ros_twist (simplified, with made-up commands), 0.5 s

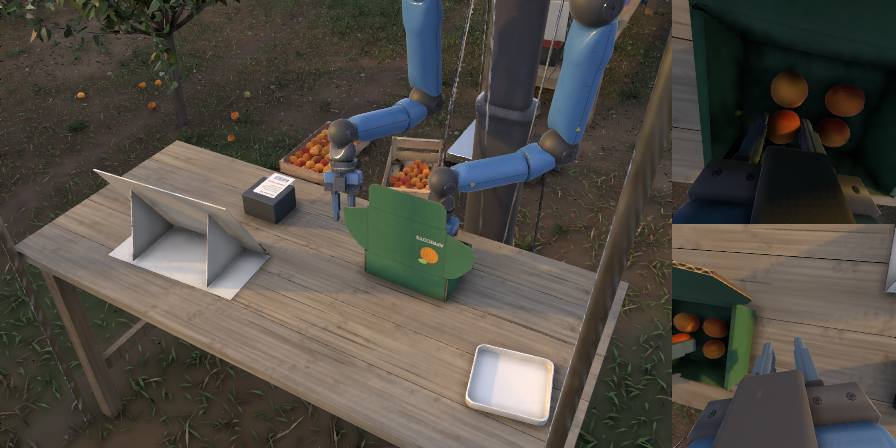R 403 -250 115, 34 20 -92, 33 -94 -9, 29. L 358 -1 45, 10 0 -99, 0 -100 -1, 45. Base. Camera 1532 458 1120, -66 -43 -61, -52 85 -3

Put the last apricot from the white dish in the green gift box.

right_twist: {linear: {x: 0.000, y: 0.000, z: 0.000}, angular: {x: 0.00, y: 0.00, z: 0.00}}
right_gripper: {position: 0.029}
left_twist: {linear: {x: 0.000, y: 0.001, z: -0.017}, angular: {x: 0.00, y: 0.00, z: 0.00}}
left_gripper: {position: 0.059}
cmd_vel: {linear: {x: 0.000, y: 0.000}, angular: {z: 0.000}}
